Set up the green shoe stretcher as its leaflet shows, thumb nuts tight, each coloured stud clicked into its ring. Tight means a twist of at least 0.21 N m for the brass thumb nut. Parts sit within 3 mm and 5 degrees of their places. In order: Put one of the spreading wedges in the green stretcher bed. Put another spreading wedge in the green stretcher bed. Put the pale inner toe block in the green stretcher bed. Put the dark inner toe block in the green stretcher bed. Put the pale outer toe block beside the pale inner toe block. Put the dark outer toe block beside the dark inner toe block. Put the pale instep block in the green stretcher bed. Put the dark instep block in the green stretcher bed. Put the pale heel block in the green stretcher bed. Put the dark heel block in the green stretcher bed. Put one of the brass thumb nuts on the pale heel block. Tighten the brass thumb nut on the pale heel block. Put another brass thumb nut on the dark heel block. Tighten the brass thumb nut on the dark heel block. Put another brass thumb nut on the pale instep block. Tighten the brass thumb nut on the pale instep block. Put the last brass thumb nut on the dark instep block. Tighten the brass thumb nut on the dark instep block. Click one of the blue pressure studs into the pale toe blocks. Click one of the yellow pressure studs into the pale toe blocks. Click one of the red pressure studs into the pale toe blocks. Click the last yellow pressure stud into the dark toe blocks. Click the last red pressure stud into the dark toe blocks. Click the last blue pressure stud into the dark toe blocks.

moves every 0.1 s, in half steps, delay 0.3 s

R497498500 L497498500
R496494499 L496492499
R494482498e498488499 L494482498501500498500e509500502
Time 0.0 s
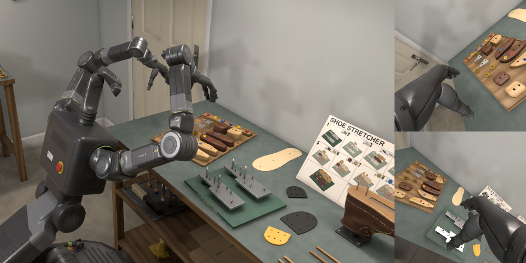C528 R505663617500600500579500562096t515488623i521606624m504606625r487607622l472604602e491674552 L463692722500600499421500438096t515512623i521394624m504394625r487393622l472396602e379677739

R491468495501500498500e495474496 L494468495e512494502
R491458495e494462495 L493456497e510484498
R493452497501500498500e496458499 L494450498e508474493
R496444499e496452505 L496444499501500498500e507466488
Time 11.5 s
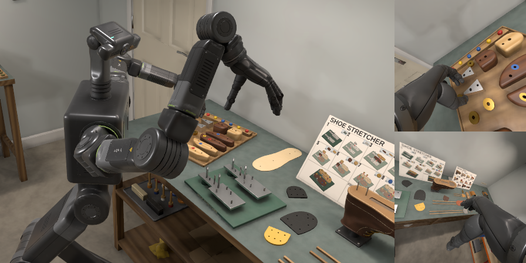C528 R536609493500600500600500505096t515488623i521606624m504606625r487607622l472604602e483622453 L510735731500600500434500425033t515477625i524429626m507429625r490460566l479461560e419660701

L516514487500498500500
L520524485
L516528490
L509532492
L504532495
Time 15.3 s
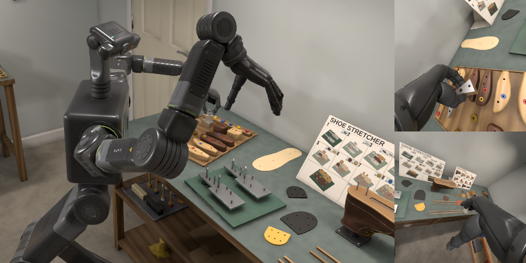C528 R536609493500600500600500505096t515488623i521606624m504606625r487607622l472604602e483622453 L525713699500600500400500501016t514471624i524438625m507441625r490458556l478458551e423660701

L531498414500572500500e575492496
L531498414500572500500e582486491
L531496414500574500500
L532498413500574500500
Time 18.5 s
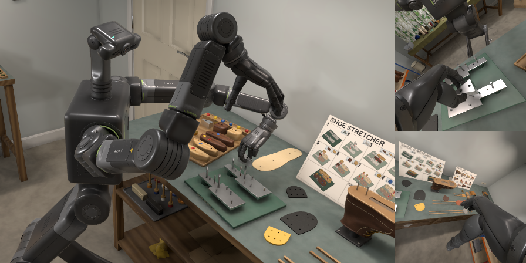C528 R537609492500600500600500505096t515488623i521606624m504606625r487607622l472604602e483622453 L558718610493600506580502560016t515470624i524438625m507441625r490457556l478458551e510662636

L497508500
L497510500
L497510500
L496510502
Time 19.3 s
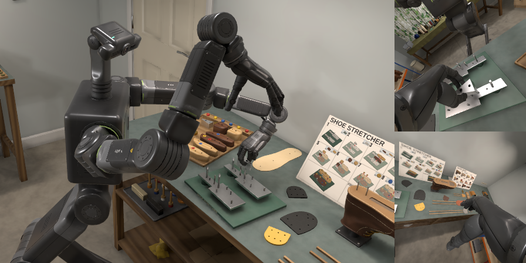C528 R537609492500600500600500505096t515488623i521606624m504606625r487607622l472604602e483622452 L558722610493600506580502560016t515470624i524438625m507441625r490457556l478458551e510664635

hold
hold
L497498500
L496494502
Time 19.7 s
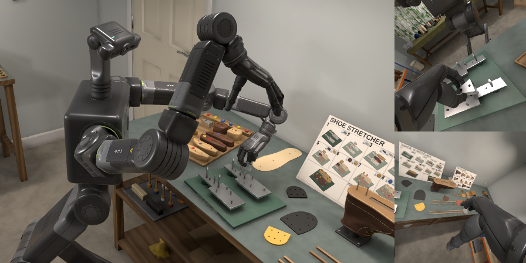C528 R536609492500600500600500505096t515488623i521606624m504606625r487607622l472604602e483622452 L558723610493600506580502561016t515470624i524438625m507441625r490457556l478458551e510665635

L496492502
hold
L497496500
L496500502
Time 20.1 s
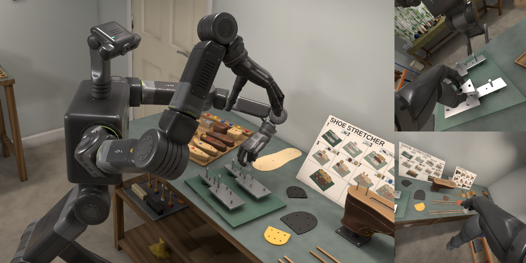C528 R537610492500600500600500505096t515488623i521606624m504606625r487607622l472604602e483622453 L557723610493600506580502560016t515470624i524438625m507441625r490457556l478458551e510665635

L496502502
L496502502
L497502500t502478492i497513495m499508496
L499502502
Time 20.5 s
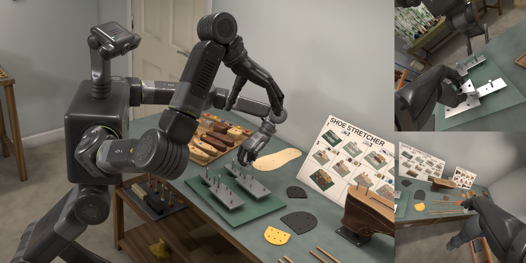C528 R536609492500600500600500505096t515488623i521606624m504606625r487607622l472604602e483622453 L557723610493600506580502561016t515470624i524438625m507441625r490457556l478458551e510665636

hold
hold
hold
hold
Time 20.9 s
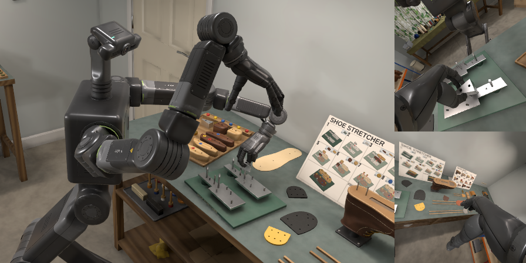C528 R536609492500600500600500505096t515488623i521606624m504606625r487607622l472604602e483622452 L557724610493600506580502561015t515470624i523438625m507441625r490457556l478458551e510665635

L496498502
L495498503
L493498505
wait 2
L496502502
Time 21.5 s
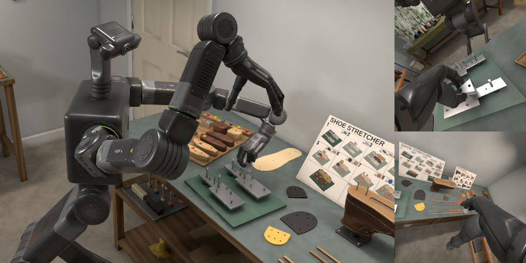C528 R537609492500600500600500505096t515488623i521606624m504606625r487607622l472604602e483622452 L557724610493600506580502561015t515470624i523438625m507441625r490457556l478458551e509665636

L496506502
L497508500
L497508500
L496512502
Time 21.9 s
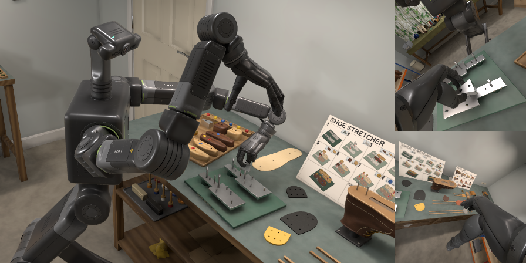C528 R537609492500600500600500505096t515488623i521606624m504606625r487607622l472604602e483622452 L557724610493600506580502561015t514470624i523438625m506441625r490457556l478458551e509665637

L496516502
L496522502
L496526502
L496530502
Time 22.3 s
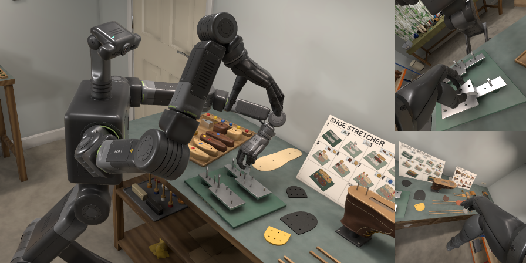C528 R537609492500600500600500505096t515488623i521606624m504606625r487607622l472604602e483622452 L557727610493600506580502561016t514470624i523438625m506441625r490457556l478458551e509666636

L496528502
L496524502
L497516500i499512496m499507497
L496508502
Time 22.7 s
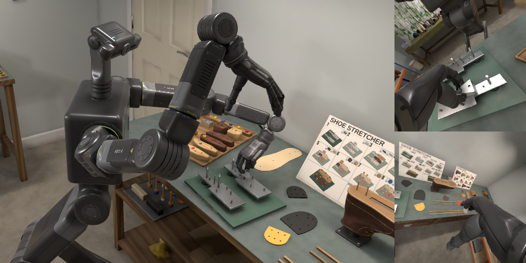C528 R537609492500600500600500505096t515488623i521606624m504606625r487607622l472604602e483622452 L557732610493600506580502561016t514471624i523439625m506441625r490457556l478458551e509670634

L496502502
hold
hold
hold
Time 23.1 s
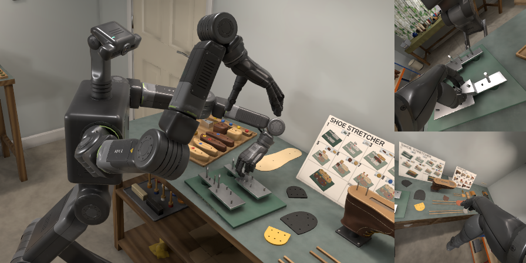C528 R537609492500600500600500505096t515488623i521606624m504606625r487607622l472604602e483622452 L557735610493600506580502561016t514471624i523439625m506441625r490457556l478458551e509672632

Lt502488497i499506498m500504499
Lt501500500i500501500m500501500
Lt500501500i500499500m500499500
Lt500501500i500498500m500498500
Lt500501500i500497500m500497500
Lt500502500i500497500m500497500
Lt501507500i500493500m500490500r500501504l500501503
Lt501506500
Lt501503500i500495500m500493500r500502507l501502506
Lm500497500r500500504l500501503
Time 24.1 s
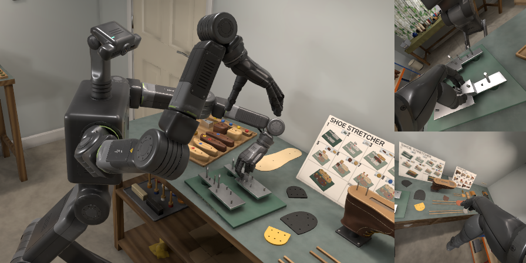C528 R537609492500600500600500505096t515488623i521606624m504606625r487607622l472604602e483622453 L557735611493600506580502561022t513474624i524435625m506438625r490457556l478458551e509672632

L499484502t501499500r500499503l500500503
L499456502r500500502l500500502e501472514
L495426509498494499500e498452544
L491404524498484499500e493442569
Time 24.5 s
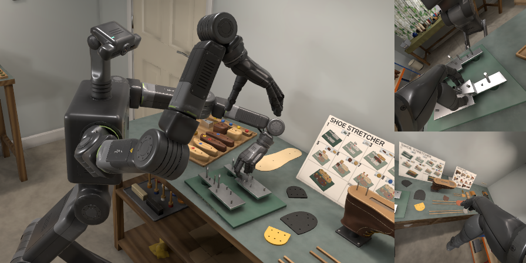C528 R536609492500600500600500505096t515488623i521606624m504606625r487607622l472604602e483622453 L557735610493600506580502561035t514479624i524429625m506429625r490459562l478460556e509672632

L484416549498468499500r500501501l501500501
L477450576498448499500
L471480597498432499500r500501501
L470494604498426499500r500500501l500501501e418496637
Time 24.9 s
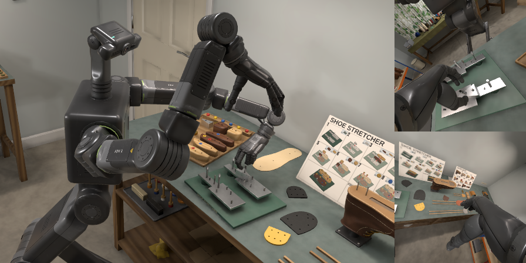C528 R537609492500600500600500505096t515488623i521606624m504606625r487607622l472604602e483622452 L557723612493600506577501564035t515478624i524429625m506429625r490459564l478460558e509664640

L468498603498426499500r500500501e412494622
L468498600498426499500e405492608
L468498600500426497500e402494596
L470498601500426497500e399496583
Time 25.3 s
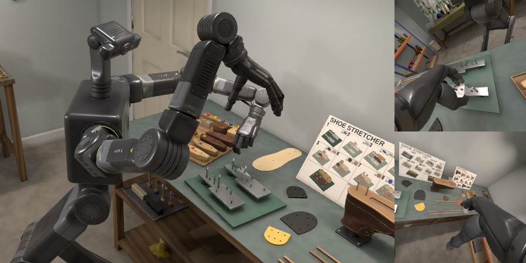C528 R537609492500600500600500505096t515488623i521606624m504606625r487607622l472604602e483622452 L551717631493600502539501592035t515478624i524429625m506428625r490460565l479461559e492660673

L471498600500428497500e394496571
L470498601501428498500e398494559
L470498601501428498500
L471496597501428498500
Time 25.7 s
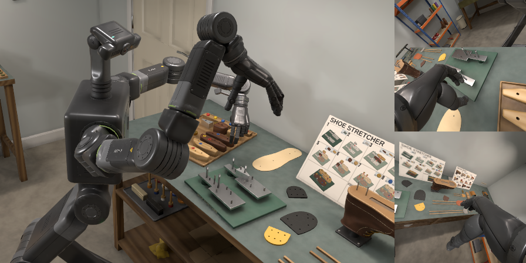C528 R536609492500600500600500505096t515488623i521606624m504606625r487607622l472604602e483622452 L546717649494600498495501600035t515478624i524429625m506428625r490460566l478461559e477659686

L471498597501428498500
L471498597503426497500
L469498599503426497500
L471498597503428500500
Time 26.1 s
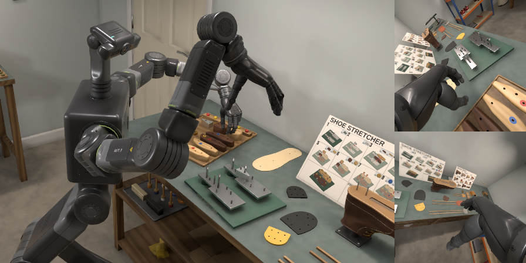C528 R536609493500600500600500505096t515488623i521606624m504606625r487607622l472604602e483622453 L540717671496600496442501582035t515478624i524429625m506428625r490460566l478461559e452658698

L472496598503428500500
L472496598503428500500
L472498598503426500500
L472500598502426501500
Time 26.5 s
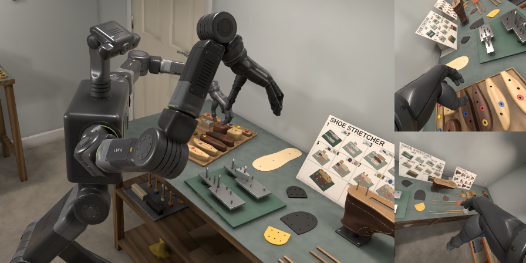C528 R536609493500600500600500505096t515488623i521606624m504606625r487607622l472604602e483622453 L535717689499600496413501549035t515478624i524429625m506428625r490460566l478461559e439659701

L472500595502426501500
L472504598503426500500
L473510597503426500500
L472520598503426503500
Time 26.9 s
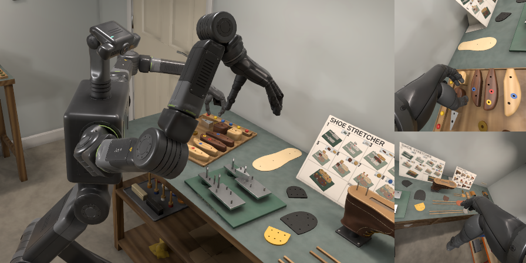C528 R536609493500600500600500505096t515488623i521606624m504606625r487607622l472604602e483622453 L529717709500600497400501501035t515478624i524429625m506428625r490460566l478461559e429659701

L473536594503430503500
L478556585502436501500
L483568563502450501500
L490568538502470501500
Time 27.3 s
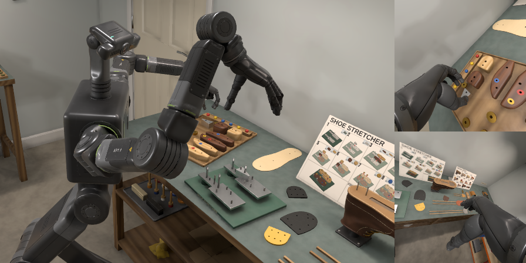C528 R536609493500600500600500505096t515488623i521606624m504606625r487607622l472604602e483622453 L523719729501600499412500452035t515478624i524429625m506428625r490460566l478461559e426659701

L496552515502486501500
L499526502
hold
hold
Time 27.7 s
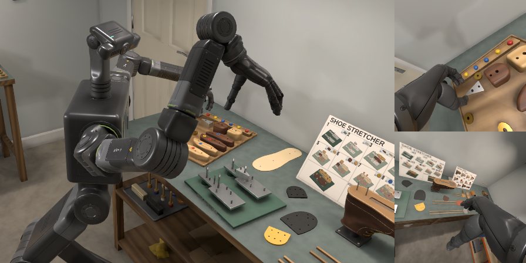C528 R536609493500600500600500505096t515488623i521606624m504606625r487607622l472604602e483622453 L520731743500600500434500425035t515478624i524429625m506428625r490460566l478461559e431660701

hold
hold
hold
L503496497
